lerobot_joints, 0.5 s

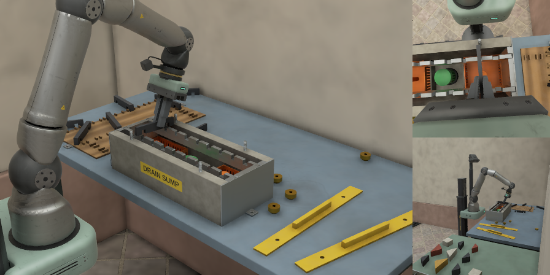R joints 7 18 13 104 -2 80 7, 433 33 127, -38 0 -93, -1 100 0, 8. Torso joints 397. Base. Camera -529 -1147 777, 63 65 -42, 71 -70 -2
{"j1.pos": 7.0, "j2.pos": 18.2, "j3.pos": 13.4, "j4.pos": 104.0, "j5.pos": -1.8, "j6.pos": 80.2, "j7.pos": 6.8, "grip.pos": 7, "t1.pos": 396.9, "forward.pos": 0.0, "left.pos": 0.0, "turn_left.pos": 0.0}

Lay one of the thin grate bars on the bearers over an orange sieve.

{"j1.pos": 7.0, "j2.pos": 18.0, "j3.pos": 13.2, "j4.pos": 106.6, "j5.pos": -2.1, "j6.pos": 75.1, "j7.pos": 6.8, "grip.pos": 0, "t1.pos": 396.9, "forward.pos": 0.0, "left.pos": 0.0, "turn_left.pos": 0.0}
